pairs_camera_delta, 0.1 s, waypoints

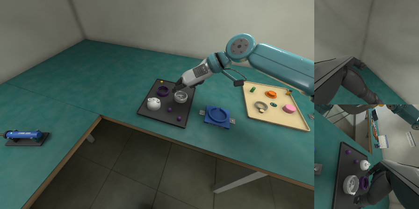R 105 -66 510, -19 25 95, -93 26 -25, 45, tips 15 6 124, 16 87 126, 6 44 74. L -112 -263 198, 52 -10 85, 76 51 -40, 96, tips 15 12 123, 21 -106 124, 4 -106 125. Base. Camera 406, 0 -66 -75

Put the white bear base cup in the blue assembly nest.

R: position x=+0 y=+0 z=+0 rotation rx=-0.2 ry=+0.2 rz=+0.6 grip=+1 thumb thumb_x=+0 thumb_y=+0 thumb_z=+0 index index_x=+0 index_y=+0 index_z=+0 middle middle_x=+0 middle_y=+0 middle_z=+0 | L: position x=+0 y=+0 z=+0 | base forward=+0 left=+0 turn_left=+0.0
